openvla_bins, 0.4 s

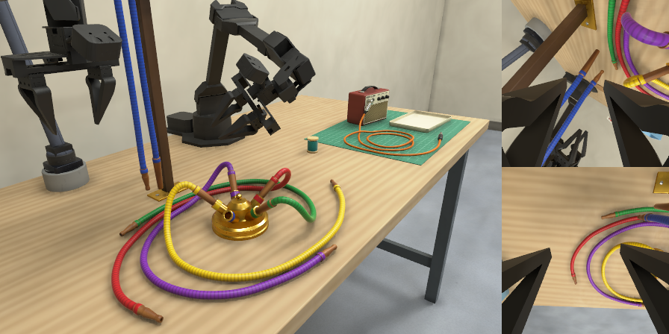R -265 -68 556, -1 92 40, 61 -31 73, 66. L -64 -79 747, -82 57 10, 46 75 -48, 35. Camera 378, -4 -92 -39

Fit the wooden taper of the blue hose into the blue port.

128 128 128 128 128 128 255 96 136 126 73 135 148 137
